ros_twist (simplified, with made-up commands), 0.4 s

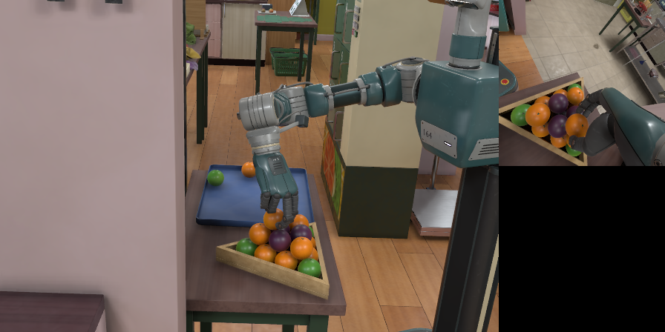R 542 72 883, 3 -21 -98, -17 96 -21, 40, tips 15 17 125, 24 72 126, 6 72 125, -10 43 56, -22 42 51. Camera 973 1044 1419, -33 -87 -37, -94 34 3

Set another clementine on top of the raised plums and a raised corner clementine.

twist: {linear: {x: 0.000, y: 0.000, z: 0.000}, angular: {x: 0.00, y: 0.00, z: 0.00}}
gripper: {position: 0.054}
thumb: {thumb_x: 0.000, thumb_y: -0.017, thumb_z: 0.000}
index: {index_x: 0.000, index_y: 0.020, index_z: 0.000}
middle: {middle_x: 0.000, middle_y: 0.020, middle_z: 0.001}
ring: {ring_x: 0.000, ring_y: -0.003, ring_z: 0.004}
little: {little_x: -0.002, little_y: 0.001, little_z: 0.005}
